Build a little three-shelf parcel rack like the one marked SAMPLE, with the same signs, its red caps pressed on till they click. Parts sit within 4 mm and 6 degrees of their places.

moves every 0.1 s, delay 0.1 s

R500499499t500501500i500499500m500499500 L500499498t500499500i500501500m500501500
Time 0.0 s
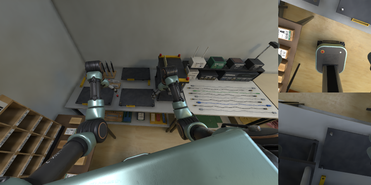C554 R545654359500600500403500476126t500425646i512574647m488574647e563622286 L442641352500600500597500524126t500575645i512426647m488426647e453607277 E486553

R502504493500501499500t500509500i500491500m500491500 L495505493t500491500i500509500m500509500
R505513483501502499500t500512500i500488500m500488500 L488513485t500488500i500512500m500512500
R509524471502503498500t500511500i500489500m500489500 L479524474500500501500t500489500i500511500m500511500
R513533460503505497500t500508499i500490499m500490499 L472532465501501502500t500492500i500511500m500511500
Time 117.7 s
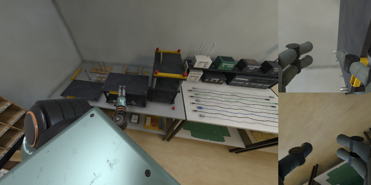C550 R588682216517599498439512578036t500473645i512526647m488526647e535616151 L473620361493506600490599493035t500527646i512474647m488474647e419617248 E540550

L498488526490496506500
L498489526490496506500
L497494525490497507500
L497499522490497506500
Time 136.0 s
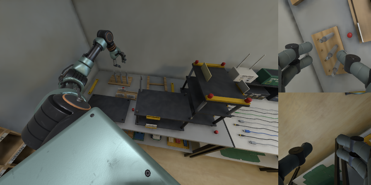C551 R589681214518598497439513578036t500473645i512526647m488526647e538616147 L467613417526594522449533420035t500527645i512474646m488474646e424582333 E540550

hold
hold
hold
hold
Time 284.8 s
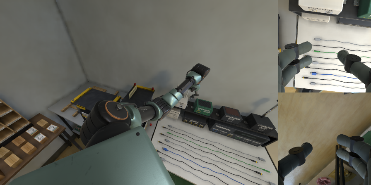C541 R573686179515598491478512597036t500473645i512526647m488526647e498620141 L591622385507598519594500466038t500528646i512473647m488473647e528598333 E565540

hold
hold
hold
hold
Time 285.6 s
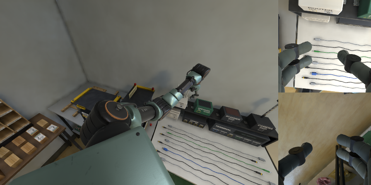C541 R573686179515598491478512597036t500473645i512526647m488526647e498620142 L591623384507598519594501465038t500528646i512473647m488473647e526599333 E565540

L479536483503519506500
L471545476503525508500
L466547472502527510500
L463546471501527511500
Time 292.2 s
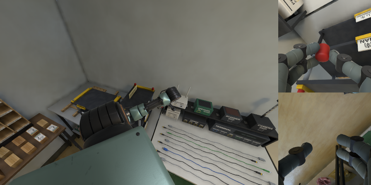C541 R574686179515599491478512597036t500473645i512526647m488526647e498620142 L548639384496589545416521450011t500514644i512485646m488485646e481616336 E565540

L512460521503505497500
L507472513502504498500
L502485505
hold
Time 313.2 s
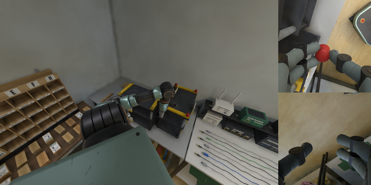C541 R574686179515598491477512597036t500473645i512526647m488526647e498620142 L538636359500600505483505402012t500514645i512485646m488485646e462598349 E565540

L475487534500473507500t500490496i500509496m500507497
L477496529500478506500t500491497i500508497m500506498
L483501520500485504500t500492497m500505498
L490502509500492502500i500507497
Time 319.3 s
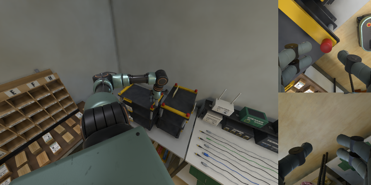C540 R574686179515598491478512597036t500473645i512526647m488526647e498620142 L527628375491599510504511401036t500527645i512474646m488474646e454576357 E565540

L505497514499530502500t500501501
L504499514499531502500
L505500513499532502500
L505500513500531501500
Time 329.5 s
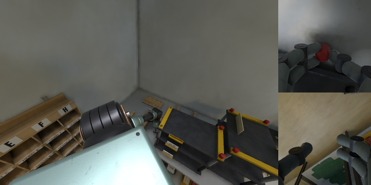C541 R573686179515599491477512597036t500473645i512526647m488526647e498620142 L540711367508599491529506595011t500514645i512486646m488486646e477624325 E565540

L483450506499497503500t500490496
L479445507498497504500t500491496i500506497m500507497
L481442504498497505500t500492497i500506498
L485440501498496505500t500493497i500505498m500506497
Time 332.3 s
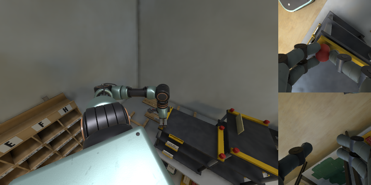C541 R574686179515598491478512597036t500473645i512526647m488526647e499620142 L537636336512599490504510599010t500513645i512486646m488486646e452589351 E565540

Lt500464475m500531483
Lt500465476i500530484
hold
L500501499
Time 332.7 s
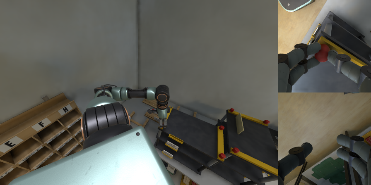C540 R574686179515598491478512597036t500473645i512526647m488526647e499620142 L537637336512599490504510599008t500512644i512487646m488486646e452590351 E565540

L500506499
L500512499
L499517500
L498521500
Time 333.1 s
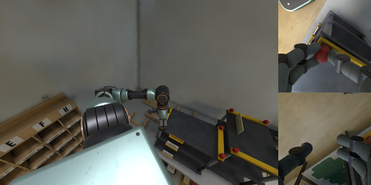C540 R574686179515598491478512597036t500473645i512526647m488526647e499620143 L538638336513599490504510599008t500511643i512486645m488485646e453593350 E565540

L499521502
L499519503
L499512504
L499505504
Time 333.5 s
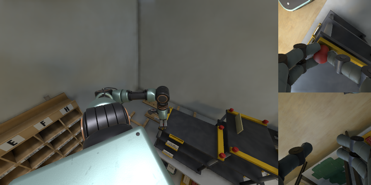C540 R574686180515599491478512597036t500473645i512526647m488526647e499620143 L538638337513599490504510599008t500511642i512486645m488485645e453593351 E565540

L500498502
L500493500
L499493499
hold
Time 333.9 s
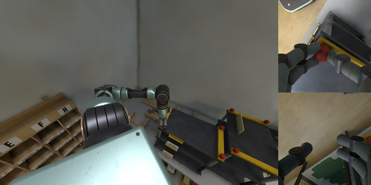C541 R574685179515598491477512597036t500473645i512526647m488526647e498620141 L537636336512599489504510599008t500511643i512486646m488485646e452589350 E565540

hold
hold
L500497499
hold
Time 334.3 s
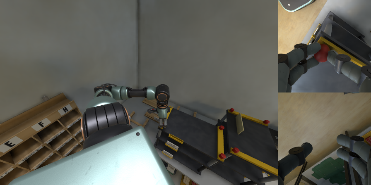C541 R574686179515598491477512597036t500473645i512526647m488526647e498620142 L537636336512599490504510599008t500511643i512486646m488485646e452589351 E565540

hold
L499501499
L499504498t500473484i500523489m500524489
Lt500490496i500508497m500509497
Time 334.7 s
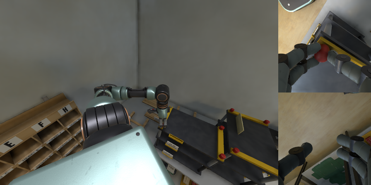C541 R574686179515598491477512597036t500473645i512526647m488526647e498620141 L537637336512599490504510599008t500511643i512486646m488485646e452590350 E565540

Lt500501500i500499500m500499500
Lt500502500i500498500m500498500
Lt500503500i500497500m500497500
Lt500503500i500496500m500497500
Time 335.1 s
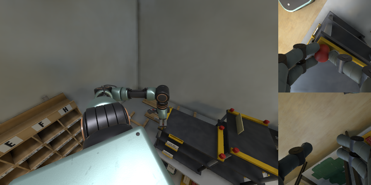C541 R574686179515598491478512597036t500473645i512526647m488526647e498620142 L537637336512599490504510599014t500515644i512484646m488482647e452590350 E565540

Lt500513501i500487500m500489500
L500500499t500516501m500490500
Lt500511501i500492500m500493500
Lt500504501
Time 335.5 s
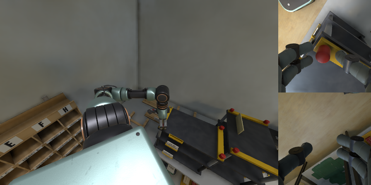C541 R574686179515598491478512597036t500473645i512526647m488526647e499620142 L537638336512599490504510599039t500529645i512473646m488473647e452591350 E565540

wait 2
L499497499
L499487499
L500476502500499500500m500501500
L503471515500495501500t500499500i500501500
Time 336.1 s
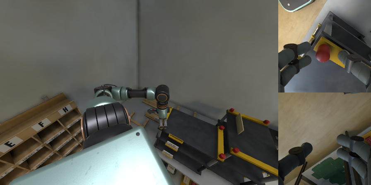C541 R574686179515598491478512597036t500473645i512526647m488526647e499620142 L537634336512599490504510599039t500529645i512472646m488472647e452584353 E565540

L506473530500490503500
L507483546500484503500
L505496555501480504500
L501506560501478504500
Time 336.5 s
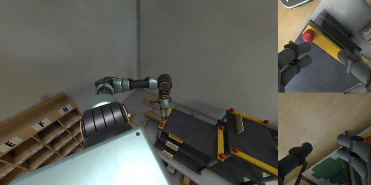C540 R574686179515599491478512597036t500473645i512526647m488526647e498620142 L539626351510599492486509599038t500528645i512473646m488473647e456581356 E565540

L498511560501478503500
L494515561502477502500
L492517558502477502500
L491517554502478501500
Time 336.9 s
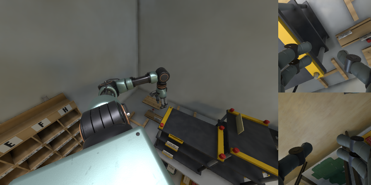C541 R574686179515598491477512597036t500473645i512526647m488526647e498620141 L538631376508600495455508589038t500528645i512473646m488473647e460587355 E565540

L490517551502479500500
L492513539503484500500
L494509526503489500500
L497504512502494500500
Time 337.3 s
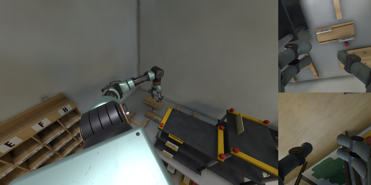C541 R574686179515598491477512597036t500473645i512526647m488526647e498620141 L535637395508600499433506574038t500528645i512473646m488473647e464590354 E565540

L498500503
hold
hold
B501500500
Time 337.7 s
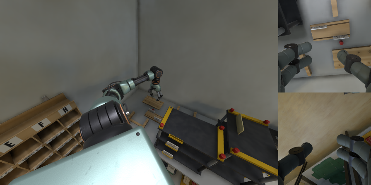C541 R574686179515598491477512597036t500473645i512526647m488526647e498620142 L534638398508600500431506572038t500528645i512473646m488473647e464590354 E565540

B510499500
B525496501
B539494502
B545494502
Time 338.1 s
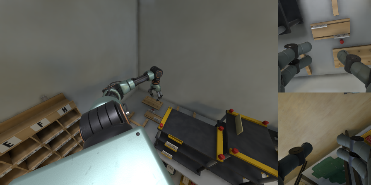C540 R575685179516598491478512597036t500473645i512526647m488526647e505620143 L535637398509600500431506572038t500528645i512473646m488473647e470590356 E565540

B541495501
B529496501
hold
hold
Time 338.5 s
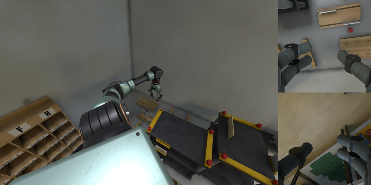C541 R571686178514599490477512597036t500473645i512526647m488526647e493619140 L532639397507600500431505572038t500528645i512473646m488473647e458589353 E565540

hold
hold
hold
hold
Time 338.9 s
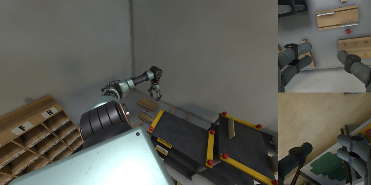C540 R575685179515598491478512597036t500473645i512526647m488526647e502620143 L535637398509600501431506572038t500528645i512473646m488473647e467590355 E565540

hold
hold
hold
hold
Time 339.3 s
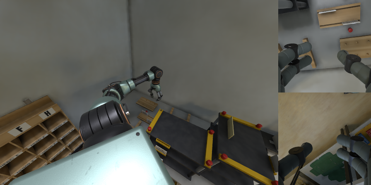C541 R573686179514599491477512597036t500473645i512526647m488526647e497620141 L534638398508600500431505572038t500528645i512473646m488473647e462590354 E565540

L498498498
R501502499 L501501499
R502506500e501507501 L502506499e501507500
R502512500e500513500 L501511499e500512500
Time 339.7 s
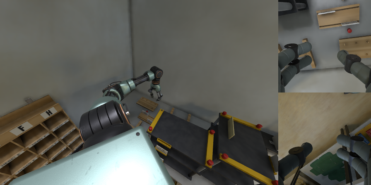C541 R574686179515598491478512597036t500473645i512526647m488526647e499620142 L534638398508600500431505572038t500528645i512473646m488473647e464591354 E565540

R500517499e500519500 L500516498e500518500
R499521499e500521500 L499519498e500521500
R498525498e499523501 L499525498e500524499
R499526499e499522502 L499525499e501524499
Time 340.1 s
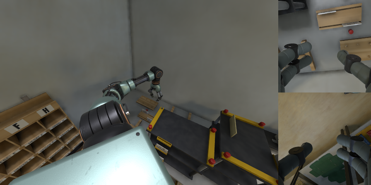C541 R574686179515599491478512597036t500473645i512526647m488526647e498621142 L534639398508600500431505572038t500528645i512473646m488473647e464592354 E565540

R500524499e500521501 L500522499e500522499
R500521499e500521500 L500520499e500521500
R500520498e500521499 L500520499e500521500
R499520498e500521499 L499520498e500521500
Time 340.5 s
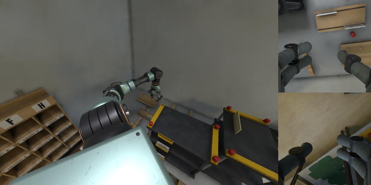C541 R574688179515598491477512597036t500473645i512526647m488526647e498621142 L534640398508600500431505572038t500528645i512473646m488473647e464592354 E565540

R499520499e500521500 L499519498e500520500
R499520499e500521500 L499518499e500521500
R500521499e500522500 L500520499e500522500
R500521499e500522500 L500520499e500522500
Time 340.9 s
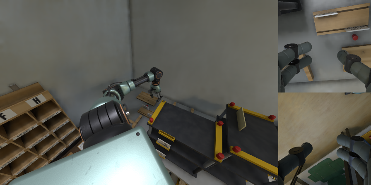C541 R574687179515598491478512597036t500473645i512526647m488526647e498621142 L534640398508600500431505572038t500528645i512473646m488473647e464592354 E565540

R500522499e500522500 L500521498e500522500
R499521499e500521500 L499520499e500521500
R499521499e500521500 L499519499e500521500
R499521499e500521500 L499520499e500521500
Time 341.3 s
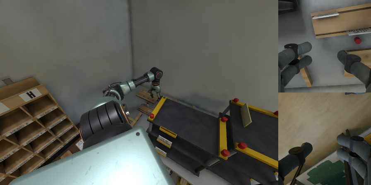C541 R574688179515599491477512597036t500473645i512526647m488526647e498621142 L534640398508600500431505572038t500528645i512473646m488473647e464592354 E565540

R500521499e500521500 L500520498e500521500
R500519499e501520499 L500518498e500520500
R500519499e501521499 L500518499e500521500
R500519499e500521499 L499518499e500520501
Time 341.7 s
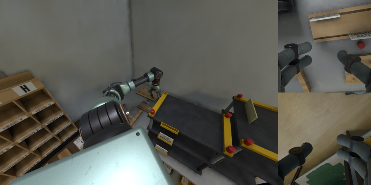C541 R574687179515598491478512597036t500473645i512526647m488526647e498621142 L534640398508600500431505572038t500528645i512473646m488473647e464592354 E565540

R499517499e500521498 L499516499e500519501
R499511499e501517498 L500510499e500515501
R500505499 L500504499
hold
